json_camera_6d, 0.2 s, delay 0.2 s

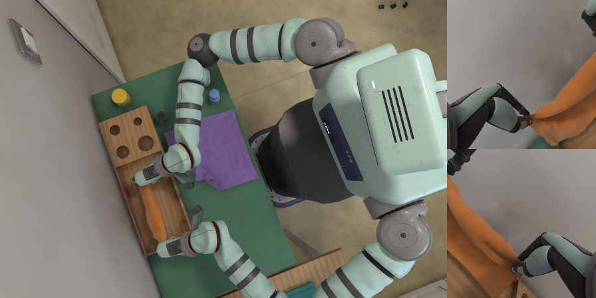R -243 99 1039, -34 24 91, -87 29 -40, 0, tips 12 32 106, 14 44 106, 6 38 52. L -174 277 991, -34 24 91, 87 -29 40, 0, tips 12 -29 104, 14 -41 105, 6 -38 53. Base. Camera 1165, 0 -11 -99
{"right": {"position": [-0.243, 0.099, 1.039], "rotation": [0.356, 0.929, -0.105, -0.869, 0.287, -0.404], "gripper": 0.000, "thumb": [0.012, 0.032, 0.106], "index": [0.014, 0.044, 0.106], "middle": [0.006, 0.038, 0.052]}, "left": {"position": [-0.174, 0.277, 0.991], "rotation": [-0.362, -0.926, 0.108, 0.870, -0.293, 0.396], "gripper": 0.000, "thumb": [0.012, -0.029, 0.104], "index": [0.014, -0.041, 0.105], "middle": [0.006, -0.038, 0.053]}, "base": [0.000, 0.000, 0.000]}

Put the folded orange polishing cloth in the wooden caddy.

{"right": {"position": [-0.295, 0.082, 1.055], "rotation": [0.364, 0.925, -0.107, -0.845, 0.280, -0.456], "gripper": 0.001, "thumb": [0.014, 0.048, 0.100], "index": [0.017, 0.029, 0.100], "middle": [0.006, 0.038, 0.052]}, "left": {"position": [-0.226, 0.260, 1.009], "rotation": [-0.362, -0.926, 0.106, 0.850, -0.281, 0.445], "gripper": 0.000, "thumb": [0.014, -0.041, 0.100], "index": [0.016, -0.030, 0.100], "middle": [0.006, -0.038, 0.053]}, "base": [0.000, 0.000, 0.000]}
